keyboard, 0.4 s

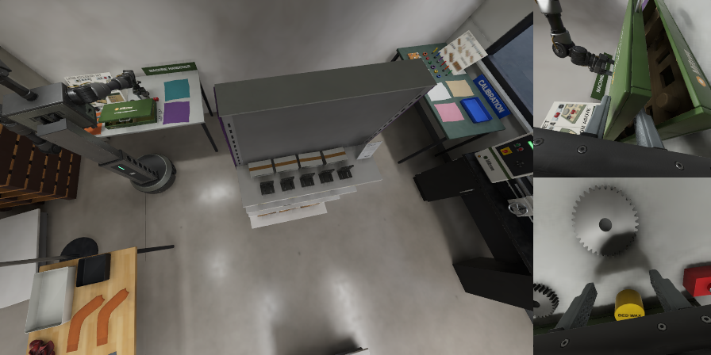R -1302 1678 1462, 1 100 -7, 98 0 21, 76. L -1617 1598 1123, 74 17 65, 1 96 -27, 33. Base. Camera 1708, 4 95 31, 100 -4 0

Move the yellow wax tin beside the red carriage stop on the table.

R> d5 f1 s22 L> x1
